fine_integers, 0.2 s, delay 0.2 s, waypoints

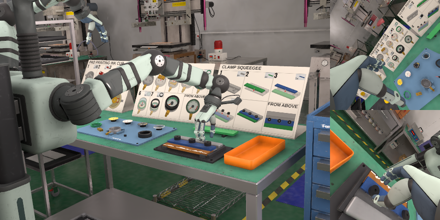R 482 -382 868, 1 0 -100, -99 14 -1, 37, tips 13 15 104, 20 64 105, 5 64 105, -8 34 56. L 443 123 1218, 0 0 -100, -100 0 0, 81, tips 13 10 103, 18 -89 104, 3 -89 105, -11 -90 102. Base. Camera -610 -1126 1298, 74 63 -24, 64 -77 -6
48224,-38222,86799,-20558,23678,-86,3667,1285,1469,10396,2036,6393,10515,516,6399,10492,-825,3379,5575,44305,12312,121791,22206,-22208,-29,8060,1261,1030,10332,1775,-8900,10427,337,-8949,10526,-1056,-9013,10209,0,0,0

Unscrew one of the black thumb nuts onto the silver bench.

48151,-38250,86520,-17359,26138,-90,3690,1296,1450,10396,1964,6473,10551,515,6344,10467,-826,3448,5540,44155,12309,121838,22203,-22227,-10,8060,1261,1030,10331,1775,-8900,10427,337,-8949,10526,-1055,-9013,10209,-4,-55,6
